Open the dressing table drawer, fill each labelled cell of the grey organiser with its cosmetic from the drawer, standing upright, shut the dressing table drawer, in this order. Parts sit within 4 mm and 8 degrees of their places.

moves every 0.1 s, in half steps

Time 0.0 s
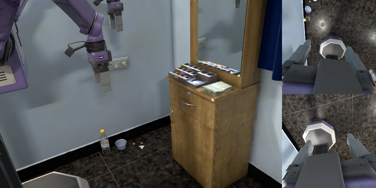C525 R460575441500600500543500410094e444480369 L466543552500600500543500410094e387469531

hold
L489508496499496497500
L469520489499488495500
L444534482497478489500
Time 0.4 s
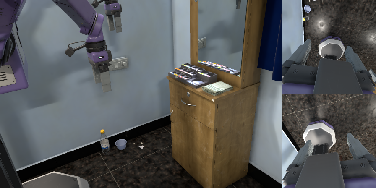C525 R460576441500600500543500410094e444480369 L464545551502600500547499412094e385467531

L423546477496472484500
L412554473495466481500
L408558472495466481500
L406558471494464483500
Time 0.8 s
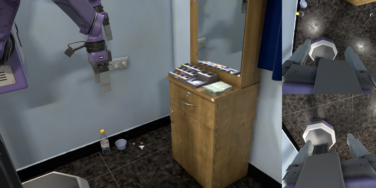C525 R460575441500600500543500410094e444480369 L448555546514599498563490423094e373459527

L406558471494464483500
L418552474495468485500
L433542480497474489500e457486498
L448532486498480492500e454496543
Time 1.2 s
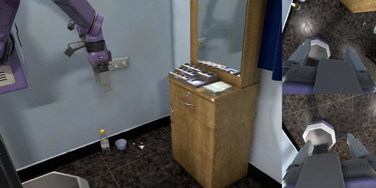C525 R459575441500600500543500410094e444480369 L434563541523597499575482436094e362454524

L454528487497484494500e441510595
L457528487497484494500e432528627
L455530486496484491500e428544634
L460526489499484490500e438548612
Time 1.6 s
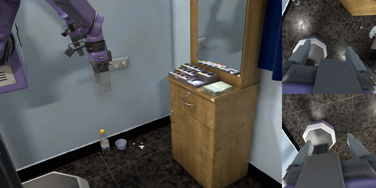C525 R460576441500600500543500410094e444480369 L426569539528596500580477445094e351458543

L474516492e461534568
Le484514528
L500500500500498500500
hold
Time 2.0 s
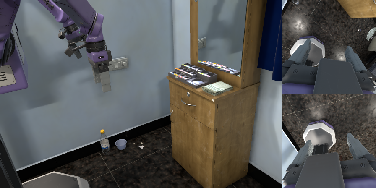C525 R460575441500600500543500410094e444480369 L424570538530595501581475447094e346462552

L500500500
R499496502 L499498502
R500484500e500484500 L500486500e501484498
R500468500e500468500 L500468500e500466500
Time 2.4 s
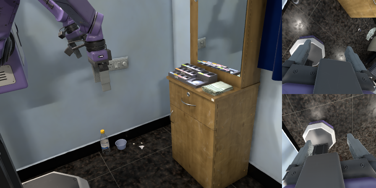C525 R460574441500600500543500410094e444480369 L424568538530595500581475448094e346462552

R500450500e498452499 L500450500e498452499
R498446499e498448499 L498444499e496450500
R498448499e498450499 L500448500e498450499
R500462500e503458502 L500462500e507454500
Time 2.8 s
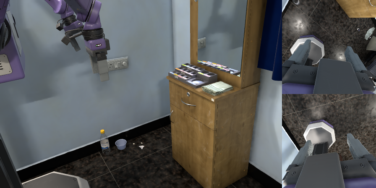C525 R459565441500600500543500410094e444471368 L424559538530595500581475448094e345453552

Le507472500
hold
hold
hold
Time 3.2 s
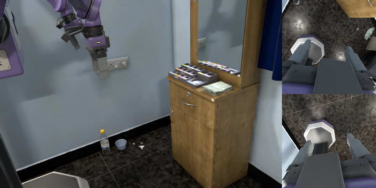C525 R460563441500600500543500410094e444468369 L424558538530595500581475448094e346450552

hold
B500500499
B502500491
B506500479
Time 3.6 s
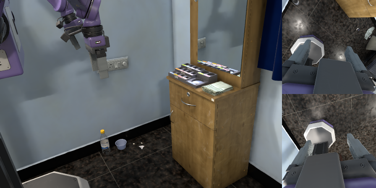C525 R460563440500600500542500409094e444468368 L426558538530595500581475447094e347450552

R501500498 B510500463
L504500497 B514499451
B517499439
R501500498 B520499431
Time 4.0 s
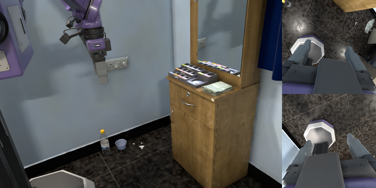C525 R463563427500600500528500404094e437468359 L443558528530595496572475436094e365450554

R499500497 L503500499 B521499425
B522498420
B523498418
B523498419
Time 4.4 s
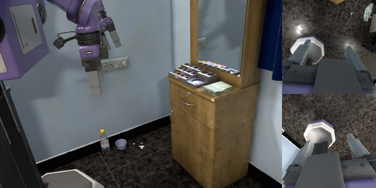C525 R463563406500600500506500400094e424468346 L467558509528595489556475421094e396450552

B521498424
B519499430
B517499439
B515499449
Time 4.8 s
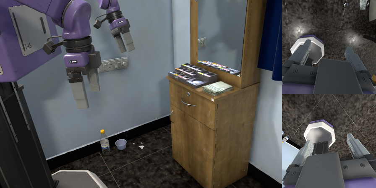C525 R460563388500600500487500401094e409468337 L483558489525595484540475412094e422450544

B511499459
B508500474
R500498502 L496498502 B504500488
R500498504 L496498504 B507500497
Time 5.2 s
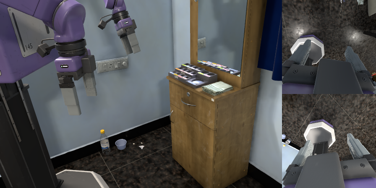C525 R458563383500600500481500402094e403468334 L488558482524595483534475409094e433450539

B516500500
B530500501
B543500501
B555500501
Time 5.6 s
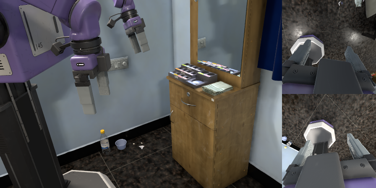C525 R471563380500600500481500402094e413468332 L501557480525595482534475410094e443450537

B563500501
B567500501
B568500501
B566500501
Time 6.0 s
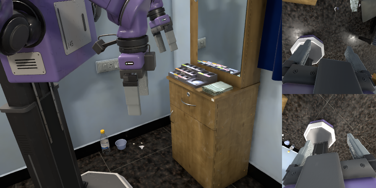C525 R498563375500600500481500402094e439468327 L527558475524595483534475410094e469450532

B562500501
B554500500
B545500500
B532500500
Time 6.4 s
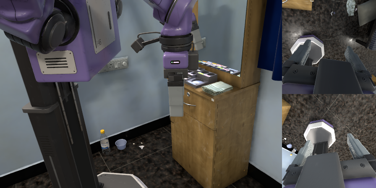C525 R519564371500600500481500402094e461468323 L548558471524596483535475410094e491450528

B519500500
B508500503
B505500512
B508500526
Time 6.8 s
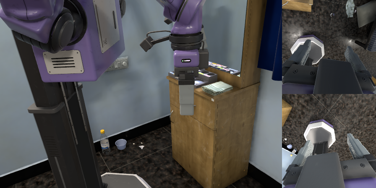C525 R523563372500600500483500401094e468468322 L551557472525595483536475410094e495450528

R502500502 L500500502 B514500542
L506504503500500500500e501504508 B519501556
L504504504e501504510 B522501568
R502500504 Le502504510 B525502575
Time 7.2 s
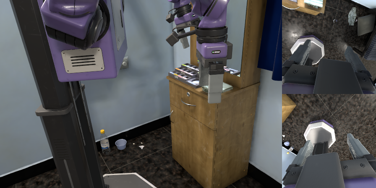C525 R542563385500600500499500400094e492468326 L552558489527595488550475417094e489450535

B526502578
B526502579
B525502575
B523502569
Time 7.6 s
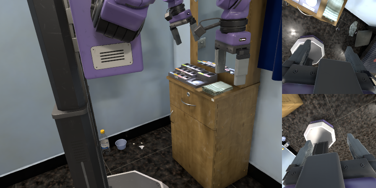C525 R561563408500600500520500402094e526468339 L550558510529595494567475430094e478451542

B520501559
B516501546
R497498497 B511501532
L499498497 B506500517
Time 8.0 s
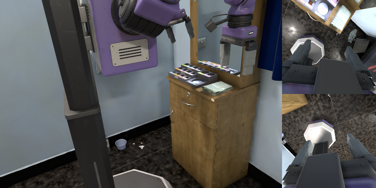C525 R570563422500600500532500405094e546468351 L546558522530595497575475439094e470451545

hold
L500498496e505494489
R499500497
hold
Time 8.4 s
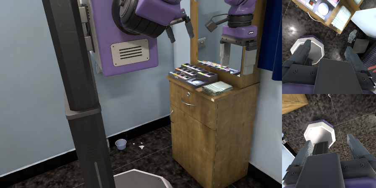C525 R570563421500600500532500405094e547468352 L546558522530595497575475439094e470450544

hold
hold
hold
hold
